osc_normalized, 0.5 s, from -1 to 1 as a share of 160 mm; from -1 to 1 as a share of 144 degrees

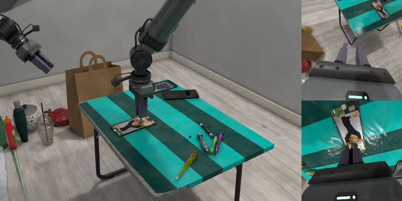R 162 -410 48, 0 0 -100, 83 56 0, 13. L 319 -20 137, 2 -69 -72, -100 -4 0, 29. Base. Camera -843 -553 637, 88 10 -47, 11 -99 0

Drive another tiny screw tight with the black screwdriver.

[0.000, 0.000, 0.000, 0.000, 0.000, -0.042, 0.40, 0.000, 0.000, 0.000, 0.000, 0.000, 0.000, 0.38, 0.000, 0.000, 0.000]
